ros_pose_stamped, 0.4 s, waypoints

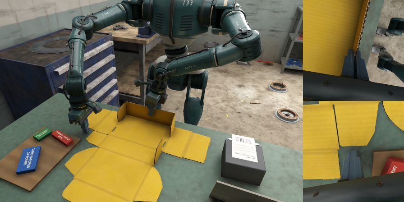R 576 -221 21, 0 0 -100, 99 15 0, 0. L 399 3 50, 0 -21 -98, -100 4 0, 3. Base. Camera 1086 275 592, -78 -31 -55, -37 93 0
right_pose: {position: {x: 0.5755, y: -0.2206, z: 0.0210}, orientation: {x: -0.651, y: -0.759, z: 0.001, w: 0.000}}
right_gripper: {position: 0.0000}
left_pose: {position: {x: 0.3993, y: 0.0026, z: 0.0505}, orientation: {x: 0.690, y: -0.715, z: 0.076, w: 0.076}}
left_gripper: {position: 0.0026}
base: {forward: 0.0000, left: 0.0000, turn_left: 0.000}

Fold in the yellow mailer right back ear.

right_pose: {position: {x: 0.5765, y: -0.2199, z: 0.0106}, orientation: {x: -0.651, y: -0.759, z: 0.000, w: -0.002}}
left_pose: {position: {x: 0.3992, y: 0.0036, z: 0.0415}, orientation: {x: 0.689, y: -0.718, z: 0.072, w: 0.075}}
left_gripper: {position: 0.0004}
base: {forward: 0.0000, left: -0.0001, turn_left: 0.000}
